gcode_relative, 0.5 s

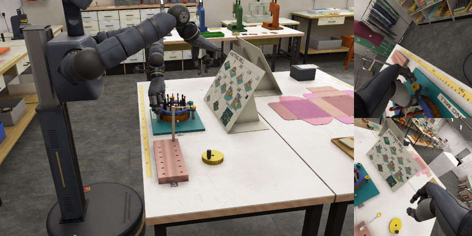R 546 -374 318, 0 0 -100, 91 42 0, 4, tips 15 33 125, 16 61 125, 6 43 74, -10 40 66, -21 39 59. L 383 -123 81, 17 -5 -99, 28 96 0, 33, tips 15 -23 124, 24 -71 125, 6 -71 125, -10 -41 62, -22 -40 55. Base. Camera 350 -1447 629, 8 91 -41, 99 -11 -3

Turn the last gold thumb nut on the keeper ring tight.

T1 G91 G1 X0.0 Y0.0 Z0.0 A0.0 B0.0 C0.0 S4.3
T2 G91 G1 X-0.7 Y-8.0 Z-0.2 A0.0 B0.0 C0.0 S33.8
T2 M100 (ring) 0.1 0.2 2.2
T2 M100 (little) -0.5 0.1 3.1
